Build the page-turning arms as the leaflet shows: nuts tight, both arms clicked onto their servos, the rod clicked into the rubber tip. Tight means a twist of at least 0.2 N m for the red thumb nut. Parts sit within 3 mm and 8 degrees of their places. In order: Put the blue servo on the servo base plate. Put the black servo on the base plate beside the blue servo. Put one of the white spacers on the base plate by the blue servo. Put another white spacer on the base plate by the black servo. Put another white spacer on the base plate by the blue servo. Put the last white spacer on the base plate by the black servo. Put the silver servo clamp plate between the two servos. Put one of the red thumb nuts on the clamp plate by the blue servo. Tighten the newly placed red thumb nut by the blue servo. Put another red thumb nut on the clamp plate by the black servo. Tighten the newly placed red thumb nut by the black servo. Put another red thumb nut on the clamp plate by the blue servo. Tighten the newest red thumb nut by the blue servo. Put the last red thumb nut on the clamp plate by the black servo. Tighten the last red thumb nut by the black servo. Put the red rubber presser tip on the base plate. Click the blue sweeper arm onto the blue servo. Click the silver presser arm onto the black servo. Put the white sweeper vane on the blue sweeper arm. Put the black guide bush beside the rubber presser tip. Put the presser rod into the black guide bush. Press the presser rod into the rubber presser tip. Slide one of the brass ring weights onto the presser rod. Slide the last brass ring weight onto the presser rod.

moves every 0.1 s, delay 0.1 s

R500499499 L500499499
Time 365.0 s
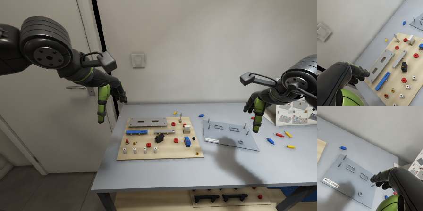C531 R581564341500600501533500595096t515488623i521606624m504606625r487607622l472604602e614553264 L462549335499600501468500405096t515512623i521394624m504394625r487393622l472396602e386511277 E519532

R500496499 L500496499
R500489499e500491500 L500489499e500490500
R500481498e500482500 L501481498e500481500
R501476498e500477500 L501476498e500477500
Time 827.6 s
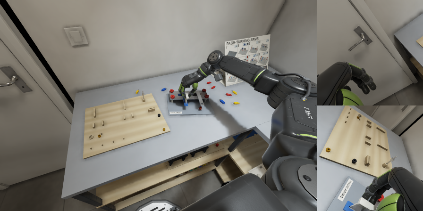C545 R536609383499600500400499498009t515534624i524559625m506559625r490542557l478541552e594555321 L362552283500600500540500408033t515477624i524430625m506429625r490460566l479461560e370540194 E477546

R501500499
hold
R501499500
R500499500
R499499499
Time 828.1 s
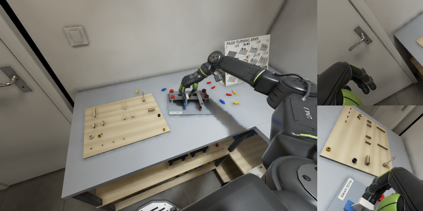C545 R537609384499600500400499498009t515534624i524559625m506559625r490542557l478541552e594555321 L362552283500600500540500408033t515477624i524430625m506429625r490460566l479461560e370540194 E477546

R499500498
hold
R501499498
R502499499
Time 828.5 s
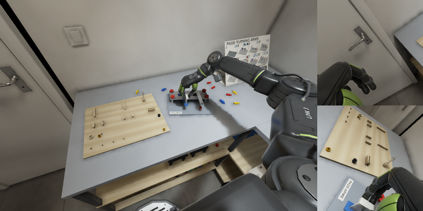C545 R536609383499600500400499498009t515534624i524559625m506559625r490542557l478541552e594555321 L362552283500600500540500408033t515477624i524430625m506429625r490460566l479461560e370540194 E477546

R501501500
R500502500
hold
hold
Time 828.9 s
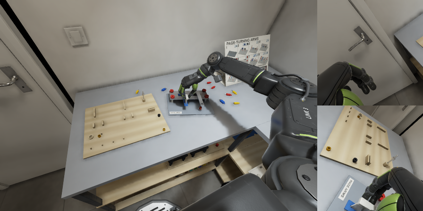C545 R536610384499600500400499498009t515534624i524559625m506559625r490542557l478541552e594556321 L362552283500600500540500408033t515477624i524430625m506429625r490460566l479461560e370540194 E477546

hold
R501507499t500511497i499493498m500495498
R501516499t500514496i498492497m500493497
R500520499501500500500t501514496r499501499
R500519499l500500499
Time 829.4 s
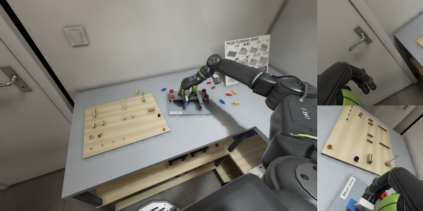C545 R537614383499600500400499498008t514535624i523558625m506559625r490542557l478541552e593557321 L362552283500600500540500408033t515477624i524430625m506429625r490460566l479461560e370540194 E477546

R501512499
R501505499
hold
Rt501511497i500494499m500496499
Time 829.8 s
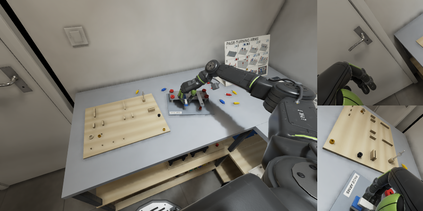C545 R536619384499600501400499498008t515535624i523558625m506558625r489543556l478541551e593559321 L362552283500600500540500408033t515477624i524430625m506429625r490460566l479461560e370540194 E477546

R501502500t500504499i500498500m500499500
Rt500499500i500501500m500501500
Rt500497500i499503499m500504500
Rt500496499i500506499m500506500
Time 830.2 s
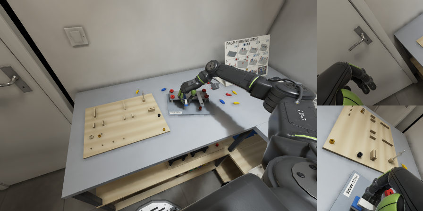C545 R536619384499600502400499498010t515533625i523558626m506558624r489543556l478541551e593559321 L362552283500600500540500408033t515477624i524430625m506429625r490460566l479461560e370540194 E477546

Rt500493499i500508500m500510501r500500502l500500503
Rt500495500m500511503r500498506l500499503
Rm500508502r500499505l501498506
Ri501501500m500501500
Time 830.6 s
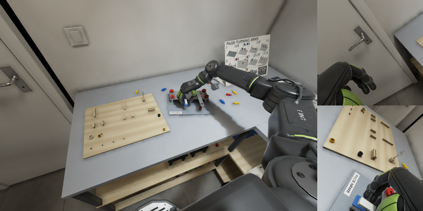C545 R536620384499600501400499498024t515527624i523566625m506567625r490542559l478541553e593559321 L362552283500600500540500408033t515477624i524430625m506429625r490460566l479461560e370540194 E477546

Rt500501500m500498500r501498503l500500503
Rr501498504l500500502
hold
Rr500500502l501499502
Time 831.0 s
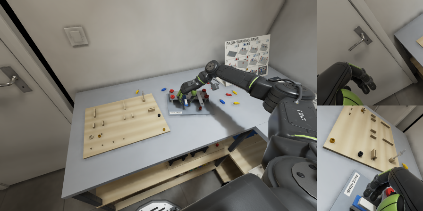C545 R536620384499600501400499498025t515527624i524567625m506567625r490540564l478540558e593559321 L362552283500600500540500408033t515477624i524430625m506429625r490460566l479461560e370540194 E477546

R500497499
R497486498
R493477496
R483481492500502500500
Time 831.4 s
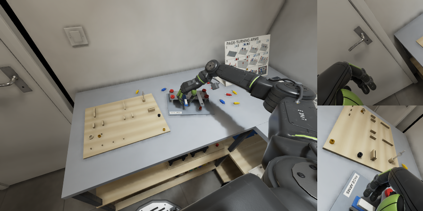C545 R536617383499600501400499498025t515527624i524567625m506567626r490540566l479539559e593559321 L362552283500600500540500408033t515477624i524430625m506429625r490460566l479461560e370540194 E477546

R472492487500503500500t500499500e499494502
R464497484500504500500
R460499483500504500500
R457499482500504500500
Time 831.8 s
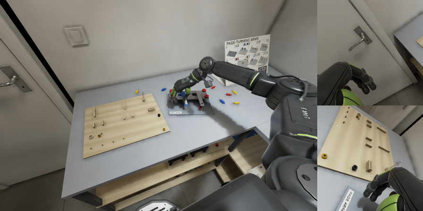C545 R525613379500600501400500502025t515526624i524567625m506567626r490540566l479539560e593556322 L362552283500600500540500408033t515477624i524430625m506429625r490460566l479461560e370540194 E477546

R457499481500504500500
R461500482500504500500e488497508
R467502485500503501500
R476509489500502501500
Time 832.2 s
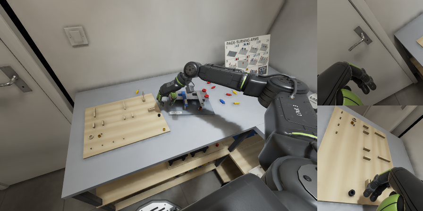C545 R506613371500600501400500508026t515526624i524567625m506567626r490540566l479539560e588556325 L362552283500600500540500408033t515477624i524430625m506429625r490460566l479461560e370540194 E477546

R485518492
R493524496500501500500
R499524499
R502515499
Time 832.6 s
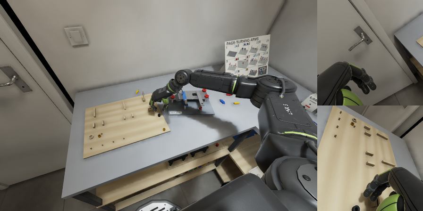C545 R499622368500600500401500511026t515526624i524567625m506567626r490540566l479539560e584560327 L362552283500600500540500408033t515477624i524430625m506429625r490460566l479461560e370540194 E477546

hold
hold
hold
R500506500
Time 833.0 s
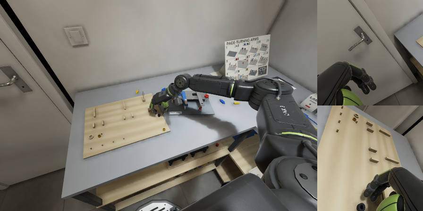C545 R499624367500600501401500511026t515526624i524567625m506567626r490540566l479539560e584560327 L362552283500600500540500408033t515477624i524430625m506429625r490460566l479461560e370540194 E477546

R500514500
R500514500
R501509500
hold
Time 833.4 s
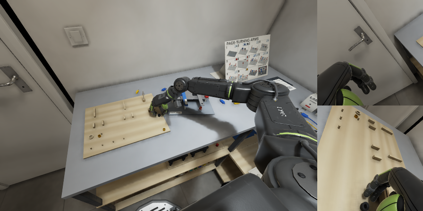C545 R499629368500600500401500511026t515526624i524567625m506567626r490540566l479539560e583563327 L362552283500600500540500408033t515477624i524430625m506429625r490460566l479461560e370540194 E477546

R501500499
Rt500505500i500496500m500494500
hold
Rt500505500i500496500m500494499
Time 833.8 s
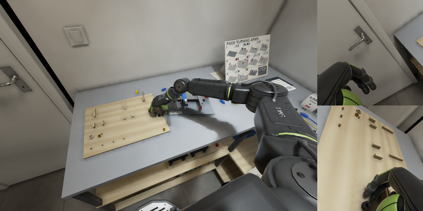C545 R499630368500600501401500511024t515527624i524566625m506566626r490540566l479539560e583563327 L362552283500600500540500408033t515477624i524430625m506429625r490460566l479461560e370540194 E477546

Rt500504500i500496500m500494499
Rt500504500i500496500m500495500
Rt500504500i500496500m500496500
Rt500499500i500496500m500501500
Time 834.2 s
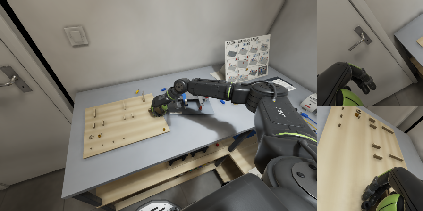C545 R499630368500600501401500511012t515532625i524561625m506558625r490540566l479539560e583563327 L362552283500600500540500408033t515477624i524430625m506429625r490460566l479461560e370540194 E477546

Ri500496500
Ri500495500
Ri500497500
Rt501507498i499499499m500497499
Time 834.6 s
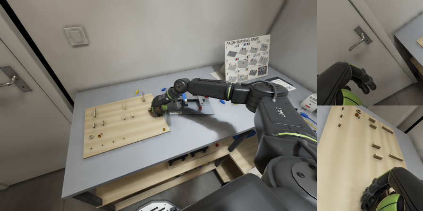C545 R499630368500600501401500511012t515531625i524556626m506559625r490540566l479539560e583563327 L362552283500600500540500408033t515477624i524430625m506429625r490460566l479461560e370540194 E477546

Rt501510498i499499499m500496499r500500497l500500498
Ri499498499l501500497
Ri499496498m500496498r500500497
Rt500508498i499495498m500495498r500500497l501501497
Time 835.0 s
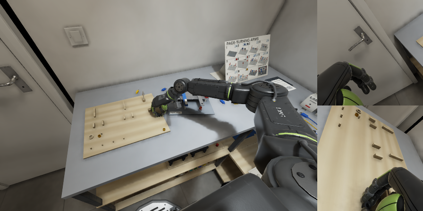C545 R499630368500600501401500511008t515534624i524556625m506559625r490540564l479539558e583563327 L362552283500600500540500408033t515477624i524430625m506429625r490460566l479461560e370540194 E477546

Rt500510497i499494498m500494497r500500497
Ri499495499r500500497l500500498
Rt501510497r500500497l500500498
R501497499m499495498l500500498
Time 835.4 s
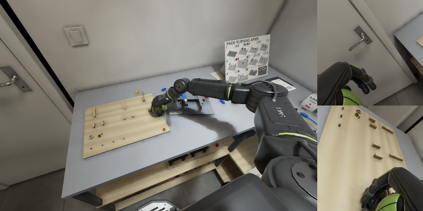C545 R499630368500600501401500511007t514534624i524555625m507558625r491540560l479539555e583563327 L362552283500600500540500408033t515477624i524430625m506429625r490460566l479461560e370540194 E477546

R501494499
R501487500i499496498r499501498l500501498
R501482500e502490501
R501480500
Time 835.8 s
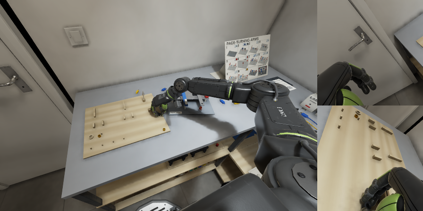C545 R499627368500600501401500511007t514534624i524555625m506558625r490540558l479540553e583562327 L362552283500600500540500408033t515477624i524430625m506429625r490460566l479461560e370540194 E477546

R501481499r500502499l500501499
R502479499
R504478501
R507480501
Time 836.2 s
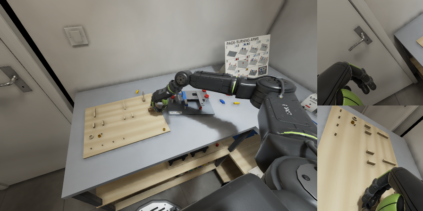C545 R499619368500600501401500511007t514535624i524555625m506558625r490542556l478541551e585558327 L362552283500600500540500408033t515477624i524430625m506429625r490460566l479461560e370540194 E477546

R511483502
R516488503
R521493504
R528496505
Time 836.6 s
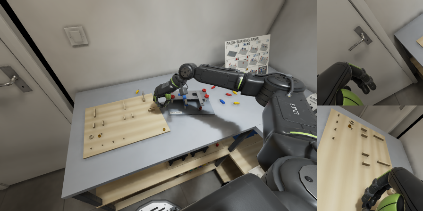C545 R503612369500600501401500511007t514535624i524555625m506558625r490542556l478541551e588556325 L362552283500600500540500408033t515477624i524430625m506429625r490460566l479461560e370540194 E477546

R535498506
R541499508e518497487
R546499509e518494487
R551499510
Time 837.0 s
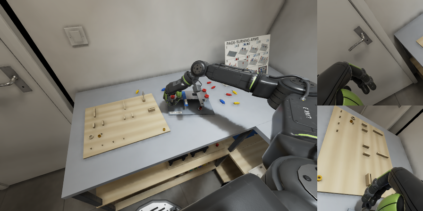C545 R518611372500600501401500511007t514535624i524555625m506558625r490542556l478541551e595555320 L362552283500600500540500408033t515477624i524430625m506429625r490460566l479461560e370540194 E477546

R552499510
R550499510
R547500509499500500500
R543499508
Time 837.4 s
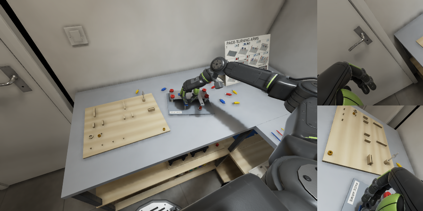C545 R539610377499600501401499511007t514535624i524555625m506558625r490542556l478541551e602553314 L362551283500600500540500408033t515477624i524430625m506429625r490460566l479461560e370540194 E477546

R539500507
R531505506
R523509504
R512510501
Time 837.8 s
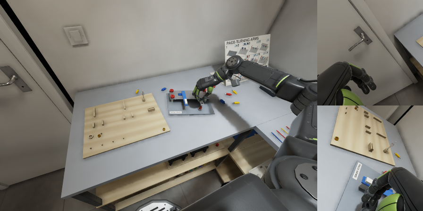C545 R556612380499600500401499511007t514535624i524555625m506558625r490542556l478541551e604554312 L362551283500600500540500408033t515477624i524430625m506429625r490460566l479461560e370540194 E477546

R504508500
R500505499
hold
hold
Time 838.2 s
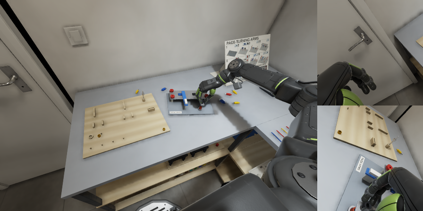C545 R559615381499600500401499511007t514535624i524555625m506558625r490542556l478541551e604555312 L362551283500600500540500408033t515477624i524430625m506429625r490460566l479461560e370540194 E477546

hold
R500499499501500497500
R499499499501500495500
R499499499500500494500
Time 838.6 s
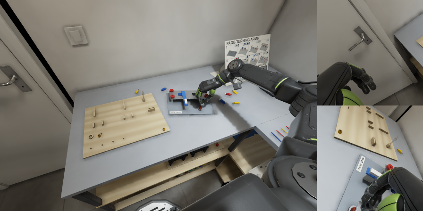C545 R559616381501600500401501511007t514535624i524555625m506558625r490542556l478541551e604555312 L362551283500600500540500408033t515477624i524430625m506429625r490460566l479461560e370540194 E477546

R499499499500500493500
R499499499500500493500e497494504
R499499499500500494500
hold
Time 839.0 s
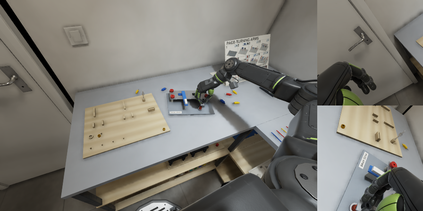C545 R559616381511599500401511511007t514535624i524555625m506558625r490542556l478541551e603554313 L362552283500600500540500408033t515477624i524430625m506429625r490460566l479461560e370540194 E477546

hold
R500499499
hold
hold
R500500499500500499500
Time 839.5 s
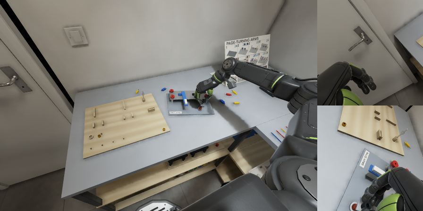C545 R559616381514599500402514511007t514535624i524555625m506558625r490542556l478541551e603553313 L362552283500600500540500408033t515477624i524430625m506429625r490460566l479461560e370540194 E477546

R500501499
R500501499
R500501499
hold
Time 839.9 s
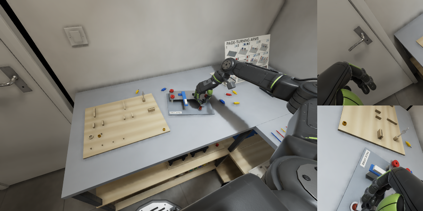C545 R559617381515599500402515511007t514535624i524555625m506558625r490542556l478541551e603554313 L362552283500600500540500408033t515477624i524430625m506429625r490460566l479461560e370540194 E477546

R499500499
hold
R499499500500500501500
R501499499501500506500
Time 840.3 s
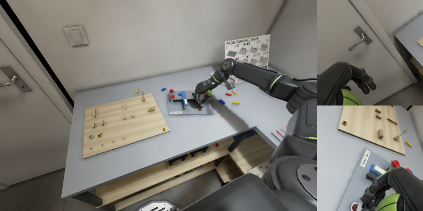C545 R559617381514599500402514511007t514534624i523555625m506558625r490542556l478541551e603554314 L362552283500600500540500408033t515477624i524430625m506429625r490460566l479461560e370540194 E477546

R503500498501500510500
R504500499502500511500t501511497i499497499m500494497r500501499l500501500
R504500499502500510500t501510497
R503500499501500506500
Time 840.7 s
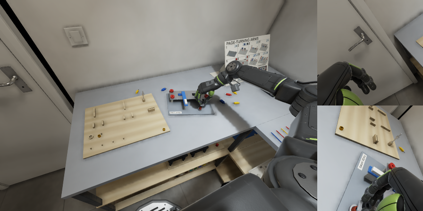C545 R559618381501600502401501511007t514534624i523555625m506558625r490542556l478542551e604555312 L362552283500600500540500408033t515477624i524430625m506429625r490460566l479461560e370540194 E477546

R501501499500500502500
hold
hold
hold
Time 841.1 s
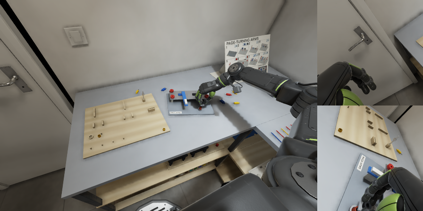C545 R559618381497600502401497511007t514534624i523556625m506557625r490543556l478542551e605556311 L362552283500600500540500408033t515477624i524430625m506429625r490460566l479461560e370540194 E477546

Rt500505499i500498500m500497499
Rt500499500i500499500m500499500
Rt500498500i500502500m500502500
Rt500496500i500505500m500504500
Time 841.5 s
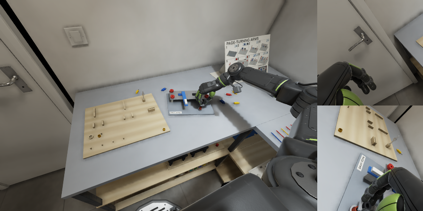C545 R559618381498600502401497511009t514533625i524556625m506558625r490543556l478542551e605556311 L362552283500600500540500408033t515477624i524430625m506429625r490460566l479461560e370540194 E477546

Rt500493500i501511500m500509500r500499502l500499501
Rt501493500i500510500m500508500r500498506l501498505
Rt501496500r500498506l500498503
Rr500497504l501498505
